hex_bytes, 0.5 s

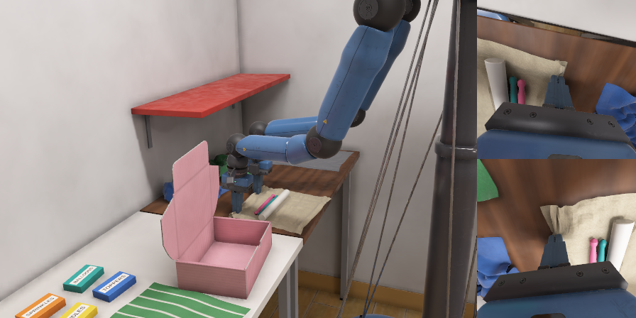R 40 624 1552, -6 100 3, 91 7 -42, 2. L -34 622 1389, -6 100 3, -90 -6 43, 2. Base. Camera 642, -1 31 95, 100 5 0

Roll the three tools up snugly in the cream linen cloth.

80069981E9298017FEF8E80496281E6D9803801FFF800800800
